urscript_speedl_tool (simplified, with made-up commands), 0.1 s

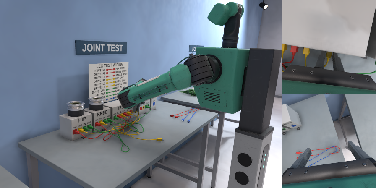R 430 244 1840, -27 93 27, 70 0 72, 110. L -21 474 1547, -27 95 19, 59 0 81, 22. Camera 537, 1 22 97, 100 -4 0

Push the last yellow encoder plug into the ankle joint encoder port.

right: speedl(in_tool([0.000, 0.000, 0.000, 0.00, 0.00, 0.00]), a=5)
right: rq_move(0)
left: speedl(in_tool([-0.043, -0.017, -0.136, -0.04, 0.03, 0.14]), a=5)
left: rq_move(205)
